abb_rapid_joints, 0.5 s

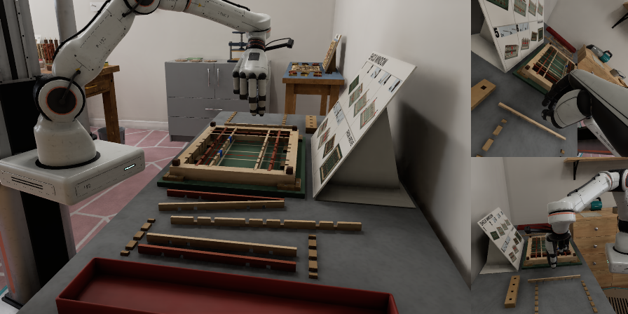R joints -58 36 70 -71 123 91, 465 423 61, 2 -2 -100, 29 -96 2, 5, tips 22 53 176, 33 79 178, 9 80 178, -14 58 92, -30 55 83. Torso joints 380. Camera 929 -645 314, -43 84 -34, 89 46 0
MoveAbsJ [-58.1,36.2,70.5,-71.3,123.2,90.9], vmax, fine, tool0;
g_MoveTo 5.5;
Set_thumb [21.7,52.9,176.0];
Set_index [33.5,79.2,177.5];
Set_middle [9.1,80.2,177.6];
Set_ring [-13.9,57.5,91.9];
Set_little [-30.3,55.5,83.0];
Set_torso [380.0];

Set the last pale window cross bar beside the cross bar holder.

MoveAbsJ [-49.5,24.6,88.0,-68.5,110.7,93.4], vmax, fine, tool0;
g_MoveTo 8.1;
Set_thumb [21.0,51.3,176.8];
Set_index [33.2,81.0,177.9];
Set_middle [8.6,81.6,178.0];
Set_ring [-14.1,57.2,93.0];
Set_little [-29.6,55.3,84.8];
